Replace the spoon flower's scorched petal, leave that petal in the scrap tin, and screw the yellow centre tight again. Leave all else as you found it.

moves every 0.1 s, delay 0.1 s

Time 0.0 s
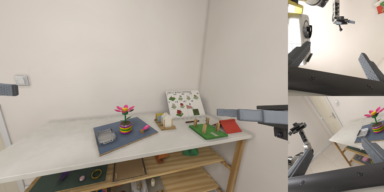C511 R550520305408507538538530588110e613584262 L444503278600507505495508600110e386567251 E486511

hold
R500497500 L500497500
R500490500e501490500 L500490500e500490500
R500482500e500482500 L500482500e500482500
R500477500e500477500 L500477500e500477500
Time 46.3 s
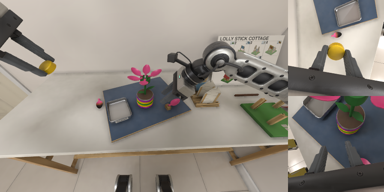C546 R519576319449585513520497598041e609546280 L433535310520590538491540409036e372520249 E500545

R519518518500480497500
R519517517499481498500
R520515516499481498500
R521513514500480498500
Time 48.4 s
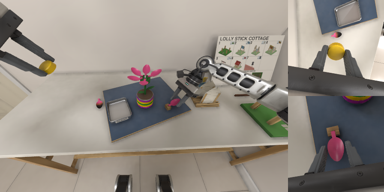C546 R540598332457588482461500592041e604553283 L433535310520590538491540409036e372520249 E500545

R500500500500501500497
hold
R500500500500500500497
hold
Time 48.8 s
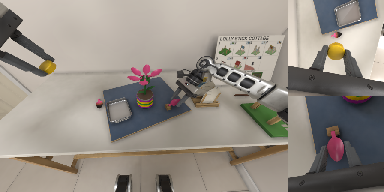C546 R540598332456588482462500592035e604553282 L433535310520590538491540409036e372520249 E500545

R500500500500500500497
hold
R500500500500500500497
hold
hold
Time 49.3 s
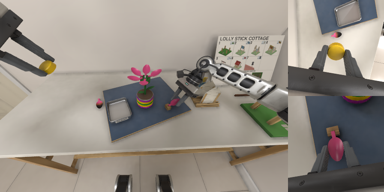C546 R540598332457588482462500592032e604553282 L433535310520590538491540409036e372520249 E500545

R500500500500500500497
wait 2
R500495500500500499497
R500489499
R500479499500502500500
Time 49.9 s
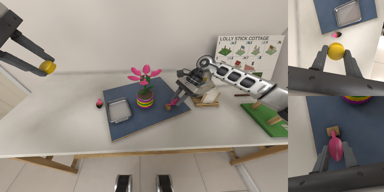C546 R540597332457589482462500592029e604553283 L433535310520590538491540409036e372520249 E500545

R500471497500506500500
R499463491500512500500e513483492
R498459485500516500500
R497457482500518500500
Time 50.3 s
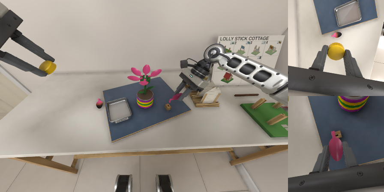C546 R539584329455589488474500596029e607548281 L433535310520590538491540409036e372520249 E500545

R495458481500518499500
R493459481499518499500
R491460482499518500500
R487461485499519500500
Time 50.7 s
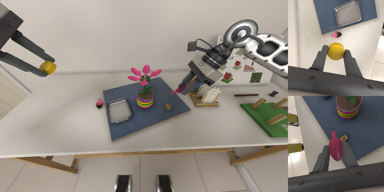C546 R537566321455589500500500600029e613541276 L433536310520590538491540409036e372520249 E500545

R483461488500519500500
R477463493500518499500
R473467500499518499500
R468477510499519500500
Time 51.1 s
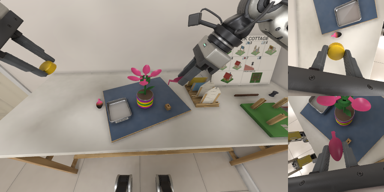C546 R529550317457590512527500596029e611534279 L433536310520590538491540409036e372520249 E500545

R465487518500519500500e470481526
R466498524500518500500
R471506526500517500500
R481511520500513500500
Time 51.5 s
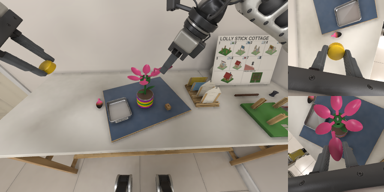C546 R515545325462590522552500586029e599526290 L433535310520590538491540409036e372520249 E500545

R490511512500509500500
R497508505500505500500
R499503501
hold
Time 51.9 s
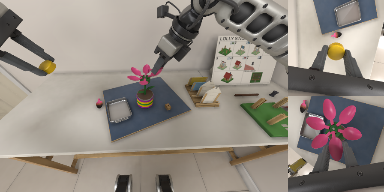C546 R511549330466590526561500579029e594526294 L433535310520590538491540409036e372520249 E500545

hold
R500505500501500501500
R500510500
R500514500
R500515500
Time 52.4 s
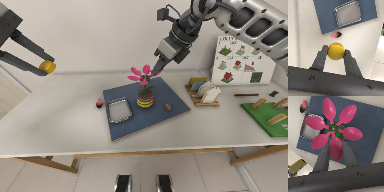C546 R511551330465590527562500579029e594527294 L433535310520590538491540409036e372520249 E500545

R500514500
R500512500
R499508500
R499506501
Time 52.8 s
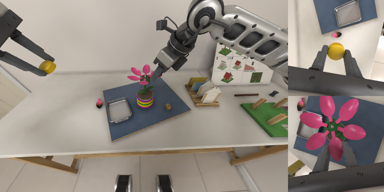C546 R511556330465590527561500579029e595530293 L433535310520590538491540409036e372520249 E500545

R499506501
R500507500501499501500
R500506499
R501505500501500501500
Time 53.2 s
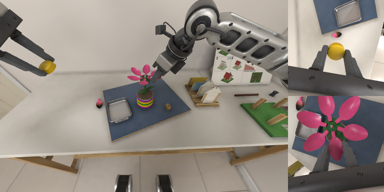C546 R510560330464589528561500579029e596532293 L433535310520590538491540409036e372520249 E500545

hold
hold
hold
R499501500500500500511
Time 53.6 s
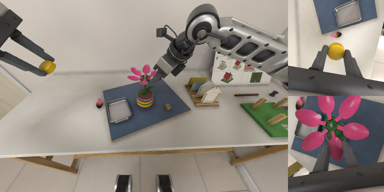C546 R511561330463589528561500579029e596533293 L433535310520590538491540409036e372520249 E500545

hold
hold
hold
R500496500
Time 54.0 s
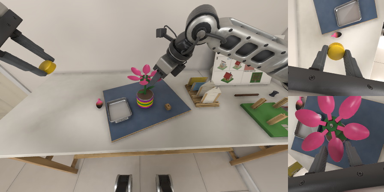C546 R510561330463589528561500579040e596533293 L433535310520590538491540409036e372520249 E500545

R500491500
R502483499501499503500
R505477498503497508500
R511477496505495512500
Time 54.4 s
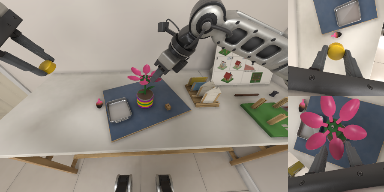C546 R511557330462588528561500580040e597532292 L433535310520590538491540409036e372520249 E500545

R516483494506493514500
R520491494506493515500
R520498497506493516500
R518504500506493516500
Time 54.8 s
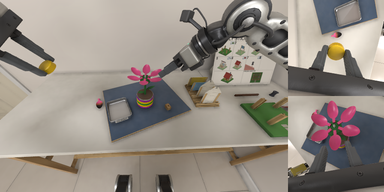C546 R518550327441574531552505585040e609535282 L433535310520590538491540409036e372520249 E500545

R515509503506493516500
R511512505506493515500 L504501502
R508514507506493515500 L511503505498498501500e503490508
R504515508507493516500 L523506509496496501500e511483523
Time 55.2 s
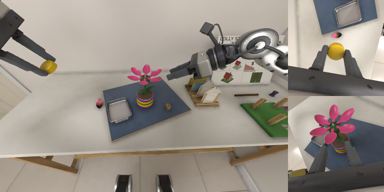C546 R524554329422556530541508591040e618543268 L434536310520590537491540409036e372520250 E500545

R502515508507493516500 L536509515494495502500e519479538
R500514509507493515500 L544512519492494503500e528476548
R498513509507492515500 L547512520491493503500e534475548
R496512507507493515500 L548511519492493502500
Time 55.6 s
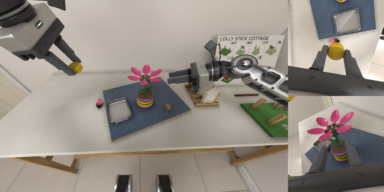C546 R524560332409533526529507595040e619552263 L449540317514595529497530405036e380511264 E500545

R494512505506493516500 L548511519492493502500
R492511505506493516500 L547511520492493502500
R491510504507493515500 L547511520492493502500
R491507503506494512500 L548510519492493503500
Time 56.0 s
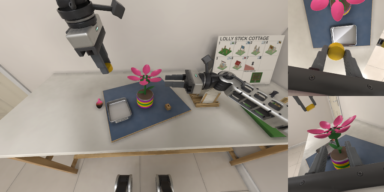C546 R522565335402509517518504598040e613566263 L470544325508598518507518402036e398504283 E500545

R493505501504496509500 L548509519492494503500
R496502500502498506500 L548510519492494502500
L546511519492493502500
R500500500 L540511516494494502500
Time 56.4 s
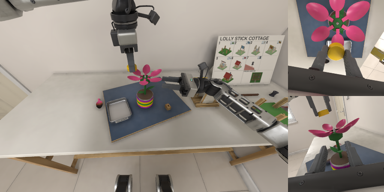C546 R519567335401496513513501599040e606574264 L490549333502600506516506402036e422502296 E500545

L528510511496496501500
L515507506498498500500
L505503503499499500500
hold
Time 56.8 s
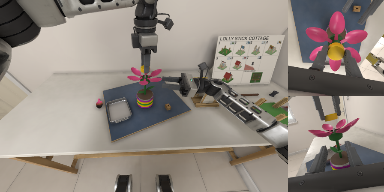C546 R519567335401496513513501599040e606575264 L501552337500600500522500402036e439505300 E500545

hold
R493500500501500500522 L500501500
R484500501e495500508 L500503500
R472500503 L499506500
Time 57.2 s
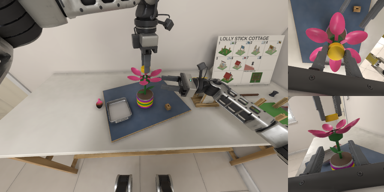C546 R518567335401496513513500599054e606575264 L501553337500600500522500402036e439505300 E500545

R464500504 L499508499
R461500504 L500507499
R464500504 L500506500
R475500503 L500504500
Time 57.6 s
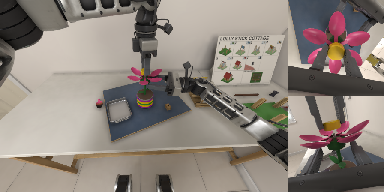C546 R503566337401496512512500599062e600576271 L501556337500600500522500402036e439506301 E500545

R486500502 L500503500
hold
hold
R500500500
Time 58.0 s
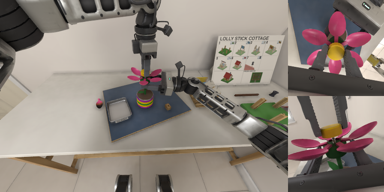C546 R497567338401496513513500599062e596577274 L500557337500600500522500402036e438507301 E500545

hold
R500500500500499500460
R500500500500499500460
R500500500500500500460
R500500500500500500490 L500500500
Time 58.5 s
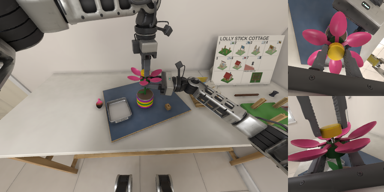C546 R497567338401496512512500599044e595577274 L501557337500600500522500402036e438507301 E500545

R500500500500500500490
R500500500500500500490
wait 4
L500502500
L500504500
L500505500
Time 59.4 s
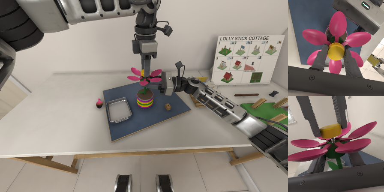C546 R497567338401496512512500599044e595577274 L501557337500600500522500402036e438507301 E500545

L500505499
L499504499
L499503500
hold
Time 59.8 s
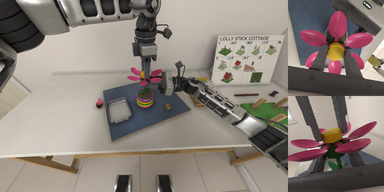C546 R497567338401496512512500599044e595577274 L501559337500600500522500402036e438508301 E500545

hold
L500501500500523500500
L500501500500546500500
L500501500500556500500
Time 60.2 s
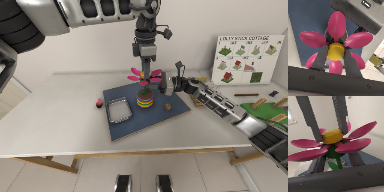C546 R497567338401496512512500599044e595577274 L501559337500600500510500400036e438508301 E500545

L500501500500557500500
L500501500500557500500
L500501500500557500500
L500501500500557500500
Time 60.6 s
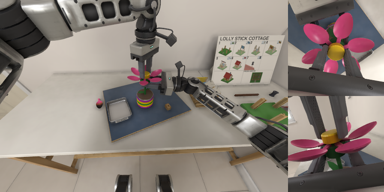C546 R497567338401496512512500599044e595577274 L501559337500600500433500425036e438511302 E500545

L500501500501557500500
L500501500501557500500
L500501500500557500500
L500501500500557500500
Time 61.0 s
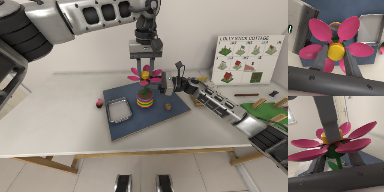C546 R497567338401496512512500599044e595577274 L500559337500600500400500499036e437514303 E500545

L500501500500557500500
L500501500500557500500
L500501500500557500500
L501501500500557500500
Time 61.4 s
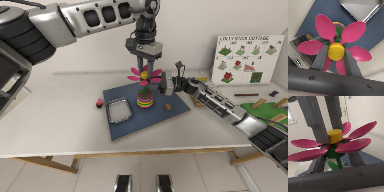C546 R497567338401496512512500599044e595577274 L500559337500600500432500574036e437516303 E500545

L501501500500557500500
L501501500500557500500
L501501500500557500500
L501501500500557500500
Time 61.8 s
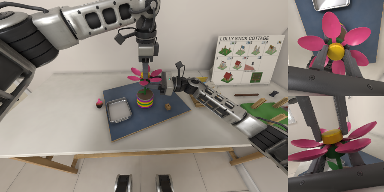C546 R497567338401496512512500599044e595577274 L500559337500600500509500600036e438518304 E500545

L501501500500557500500
L501501500500557500500
L501501499500557500500
L500501499500557500500
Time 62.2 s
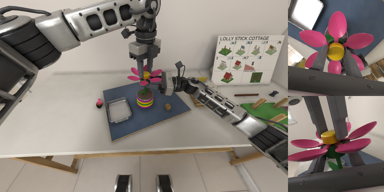C546 R497567338401496512512500599044e595577274 L500559337500600500580500560036e438519304 E500545

L500501499500557500500
R500500500 L500501500500557500500
L500501500500557500500
L500501500500557500500
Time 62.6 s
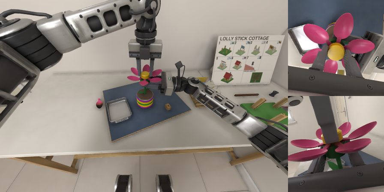C546 R497567338401496512512500599044e595577274 L500559337500600500598500482036e438520304 E500545

L500501499500553500500
L500501499500534500500
hold
L500501500500502500500
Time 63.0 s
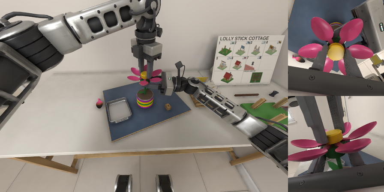C546 R497567338401496512512500599044e595577274 L500559337500600500563500423036e438521304 E500545

hold
hold
L500501500500476500511
L500501500500453500500
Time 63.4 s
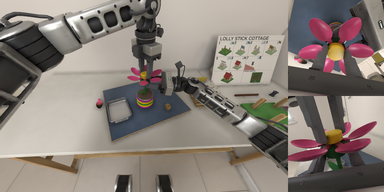C546 R497567338401496512512500599044e595577274 L501559337500600500562500421036e438521304 E500545

L500500500500444500500
L500499500500443500500
L500499500500443500500e499495499
L500500500500443500500
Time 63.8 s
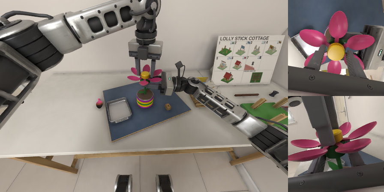C546 R497567338401496512512500599044e595577274 L500560337500600500599500484047e438520304 E500545

L500500500501443499500
L500500500501443499500
L500500499500444500500
L500500500499444500500
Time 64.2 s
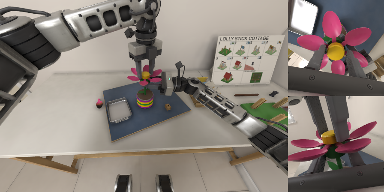C546 R497567338401496512512500599044e595577274 L501560337500600500578500562047e438519304 E500545

L500499500500443500500
L500499500500443500500
L500500500500443500500
L500500500500443499500
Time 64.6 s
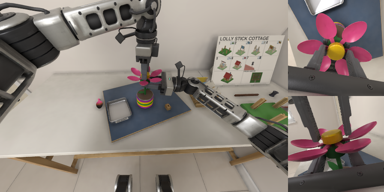C546 R497567338401496512512500599044e595577274 L500560337500600500507500600047e438518304 E500545

L500500500500443500500e499493498
L500500500500444500500
L500500500500444500500
L500500499500443500500
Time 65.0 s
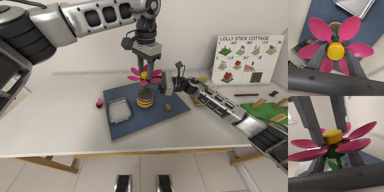C546 R497567338401496512512500599044e595577274 L501560337500600500431500572047e438515303 E500545

L499500500500443500500
L500499500500443500500
L500499500500443500500
L500500500500443500500
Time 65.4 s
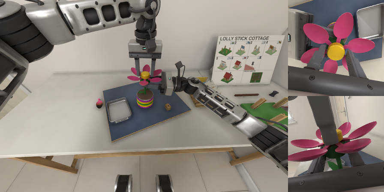C546 R497567338401496512512500599044e595577274 L500559337500600500400500498047e437513303 E500545

L500500500500444500500
L500500500500444500500
L500500500500443500500
L500500500500443500500
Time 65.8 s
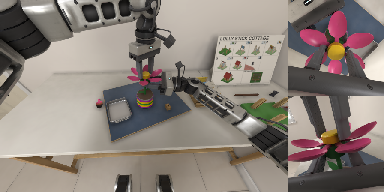C546 R497567338401496512512500599044e595577274 L500559337500600500434500425047e438511302 E500545

L500500500500443500500
L500499500500447500500
L500500500500466500500
L500500500
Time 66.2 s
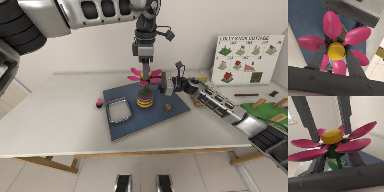C546 R497567338401496512512500599044e595577274 L500559337500600500510500400047e438509301 E500545

hold
hold
L500500500500500500460
L500500500500500500460
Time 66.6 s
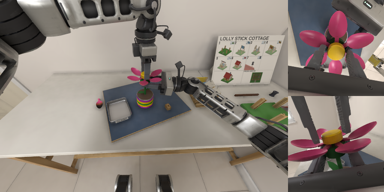C546 R497567338401496512512500599044e595577274 L500559337500600500521500402047e438508301 E500545

L500500500500500500464
hold
L500500500500513500500
L500500500500535500500
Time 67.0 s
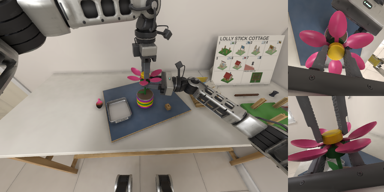C546 R497567338401496512512500599044e595577274 L500559337500600500519500402036e438509301 E500545

L500500500500550500500
L500500500500556500500
L500500500500557500500
L500500500500557500500
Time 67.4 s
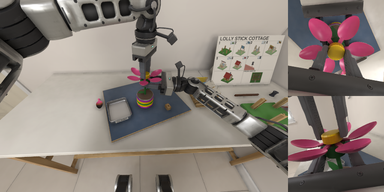C546 R497567338401496512512500599044e595577274 L500559337500600500458500409036e438511302 E500545

L500500500500557500500
L500500500500557500500
L500500500500556500500
L500500500500556500500
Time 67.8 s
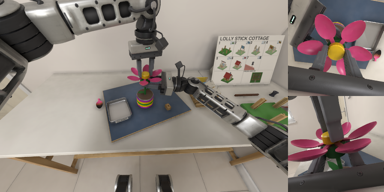C546 R497567338401496512512500599044e595577274 L500559337500600500405500470036e438513303 E500545

L500500500500557500500
L500500500500557500500
L500500500500557500500
L500500500500557500500
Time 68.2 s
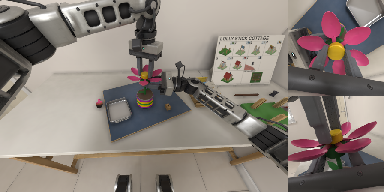C546 R497567338401496512512500599044e595577274 L500560337500600500419500559036e438515303 E500545

L500500500500557500500
L500500500501557500500
L500500500501557500500
L500500500500557500500
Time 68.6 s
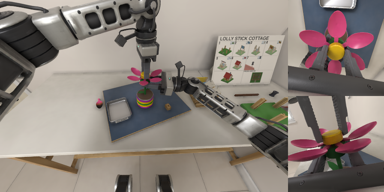C546 R497567338401496512512500599044e595577274 L500560337500600500489500599036e438517304 E500545

L500500500500557500500
L500500500500557500500
L500500500501557500500
L500500500501556500500
